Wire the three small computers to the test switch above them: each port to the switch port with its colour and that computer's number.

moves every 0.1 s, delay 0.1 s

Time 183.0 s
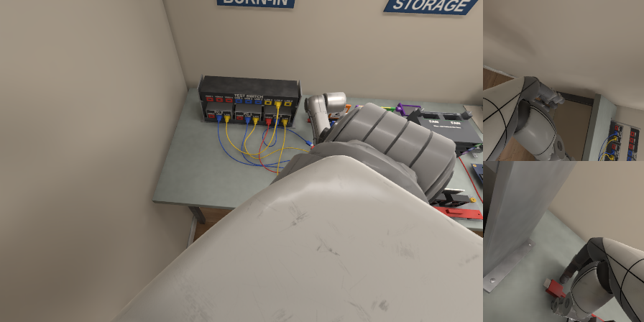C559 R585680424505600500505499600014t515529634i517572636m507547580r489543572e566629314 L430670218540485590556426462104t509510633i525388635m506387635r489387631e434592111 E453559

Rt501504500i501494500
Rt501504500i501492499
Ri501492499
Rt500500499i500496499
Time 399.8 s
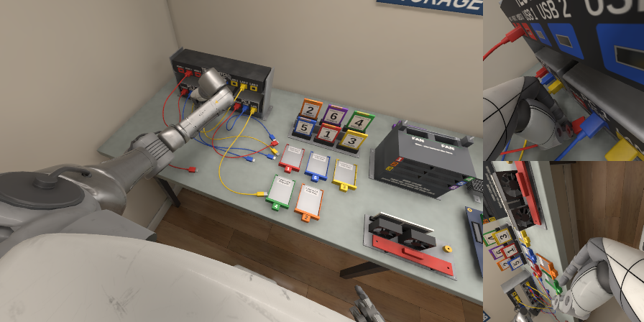C555 R566632252457468585522587544009t516533635i516568635m507547580r489544571e536592128 L457651433510599510580498440000t518455634i518445635m507453572r490456564e433608332 E522555

L496495494t501489496i502510496
L494493493t501488496i502511496m500500499r500500499e490500498
L496494496t501487495i502512495m500499497r499499498
Lt501486495i502513495r499499497
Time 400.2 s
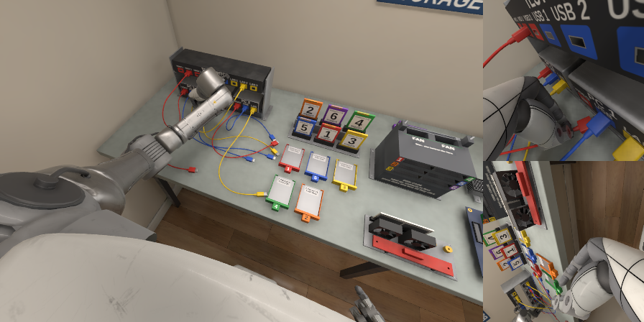C555 R566632252457468585522587544009t516533635i516568635m507547580r489544571e536592128 L455649431510599510580498440000t517456634i518445635m507453573r490455564e430608331 E522555

L500499499t501485494i502515494m500499498
Lt502483494i503516493m500500499r500500499
Lt502482493i503517492
L499498499t502485494i503514493m500500501r500500501
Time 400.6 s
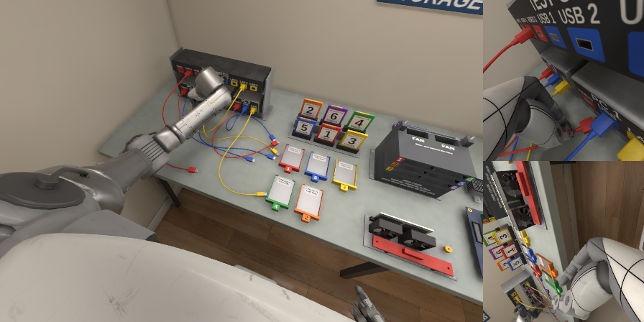C555 R566632252457469585522587544009t516533635i516568635m507547580r489544571e536592128 L455649430510599510580498440000t518456634i518445635m507452570r489454562e430608331 E522555

L499496500t501495497i500504497m500501505r500501504
L500494501501501500500t500503500i498497500m500502508r501503507
L502494502502504499500t498510500i498490501m500501509r501502508
L505496503503506499500t499507500i499492501
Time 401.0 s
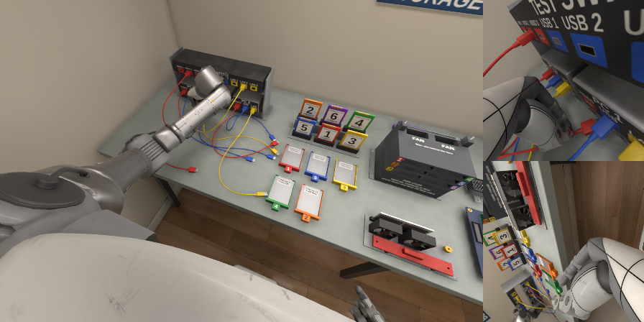C555 R566632252457469585522587544009t516533635i516568635m507547580r489544571e536592128 L455648431510599510580498439000t518456633i519443635m507453574r489456566e430608331 E522555

L507498505504506499500t499508501i498492501r500500503
L508500506503505499500t499507500i498493500
L509502506t499507501i498493500
L507503504t499505500
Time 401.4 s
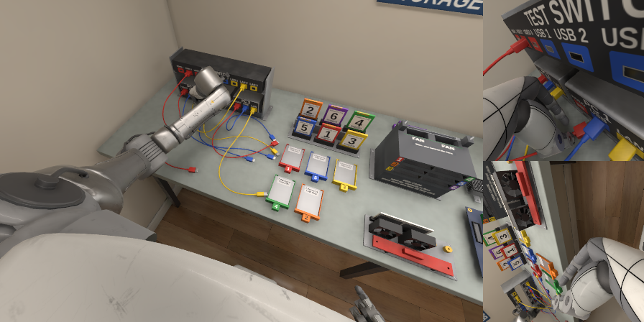C555 R566632252457469585522587544009t516533635i516568635m507547580r489544571e536592128 L458647434513598514574500433007t516466634i517433636m507453580r490457571e429608331 E522555

L503504502
L501505500
L501506499t500499500
L501506499
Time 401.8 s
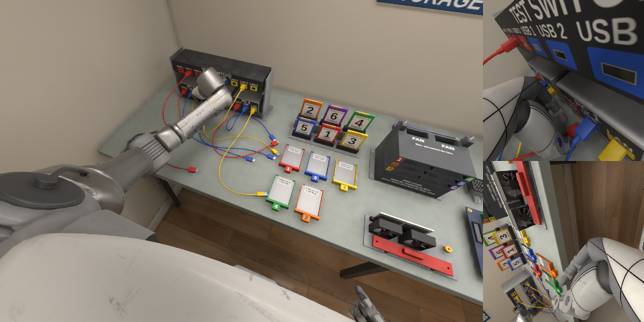C555 R566632252457468585522587544009t516533635i516568635m507547580r489544571e536592128 L459649435513598514574500432013t515470634i516429636m507453580r490457571e431608332 E522555

L501505499
L501504499t500501501
hold
Lt500502500
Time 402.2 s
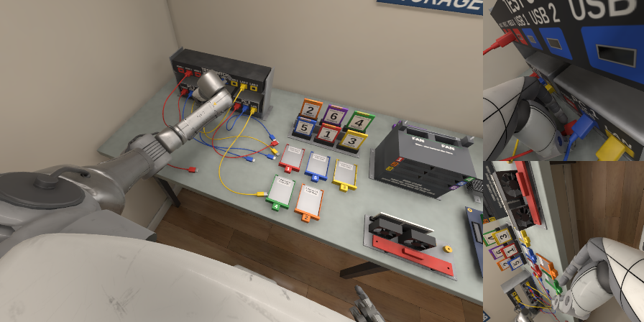C555 R566632252457468585522587544009t516533635i516568635m507547580r489544571e536592128 L459651435513598514574500432012t515469634i516429636m507453580r490457571e431608332 E522555

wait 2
L500501499t500497500i500504499
Lt501489498i502512497m500500498r500500498
Lt500498500i500504500m499500500r499500500
Lt500499500
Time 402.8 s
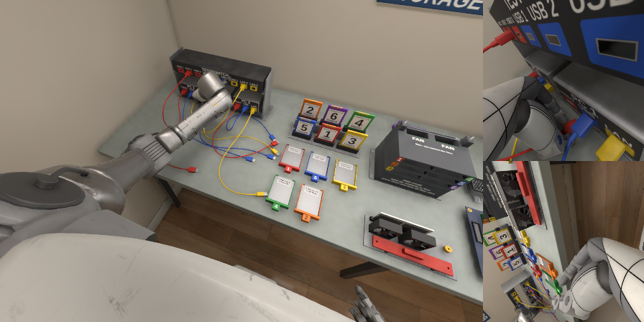C555 R566632252457468585522587544009t516533635i516568635m507547580r489544571e536592128 L459652435513598514574499432006t516466634i517433635m507453579r489457570e431608332 E522555

Lt501485495i502515495m500500499r500500499
Lt503469488i505529487m501500496r501500497
Lt505462482i507536481
Lt504463483m500500497r500500497
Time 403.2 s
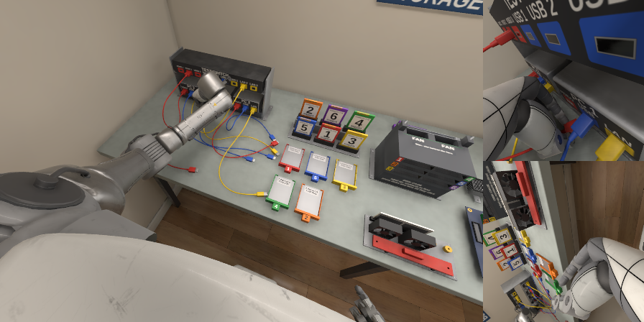C555 R566632252457468585522587544009t516533635i516568635m507547580r489544571e536592128 L459652435513598514574500432004t516464634i518434635m507453577r489457569e431608331 E522555

Lt504464483m500500497r500500497
Lt504464483m500500497r500500497
Lt505463483m500500497r500500497
Lt505463483i507536482m500500497r500499497
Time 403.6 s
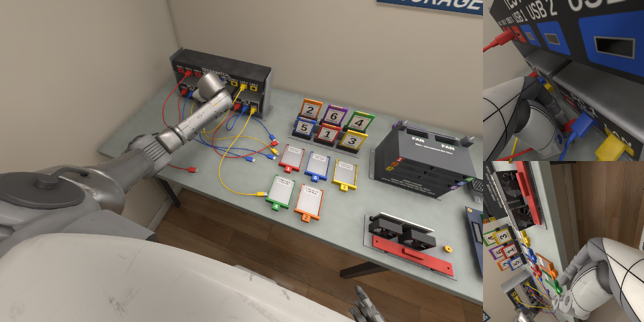C555 R566632252457468585522587544009t516533635i516568635m507547580r489544571e536592128 L459652435513598514574500432004t516464634i517434635m507453573r490457565e431608331 E522555

L499499499t505463482m500500497r500499497
L494496497500497500500t505463482i507536481m500500497
L489491495501494500500t505463482m500499497r500499498
L488485491502490500500t505463482
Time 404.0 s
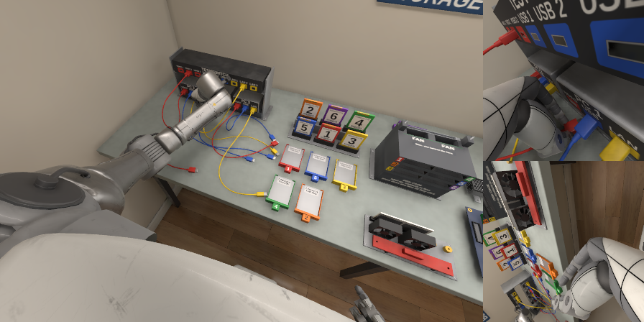C555 R566632252457469585522587544009t516533635i516568635m507547580r489544571e536592128 L458651434513598514576500435004t516463634i517434635m507453570r489456562e431608331 E522555

L491481487502486500500t504463482i507537481r500499499
L497482486502484500500t504463482r499498499
L501483487502484500500t505463482
L502487488501487500500t505463482e508500502
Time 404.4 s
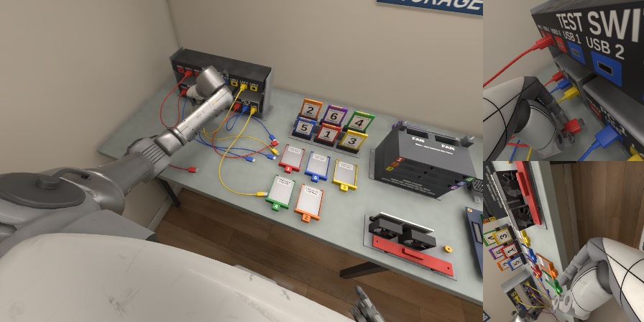C555 R566632252457468585522587544009t516533635i516568635m507547580r489544571e536592128 L454644430510597520588501452004t516463634i517434635m507452568r489454560e431610330 E522555

L503491489500492500500t505463482
L501495493500496501500t505463482
Lt505463482
Lt505463482
